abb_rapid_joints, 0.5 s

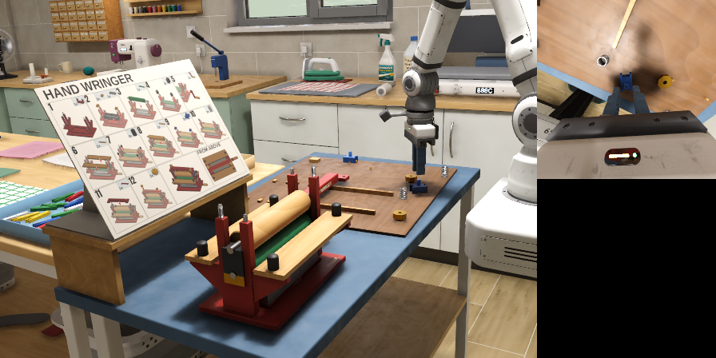R joints 23 19 137 0 24 -61, 385 -136 73, 0 0 -100, 62 -79 0, 22. Torso joints 544. Base. Camera -148 1259 528, 56 -77 -30, -82 -57 -6
MoveAbsJ [22.8,19.2,137.0,0.4,23.6,-61.4], vmax, fine, tool0;
g_MoveTo 22.5;
Set_torso [544.1];
Set_base [0.0,0.0,0.0];

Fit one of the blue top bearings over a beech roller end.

MoveAbsJ [22.7,22.8,137.2,-0.3,20.2,-60.0], vmax, fine, tool0;
Set_base [0.1,0.0,0.0];
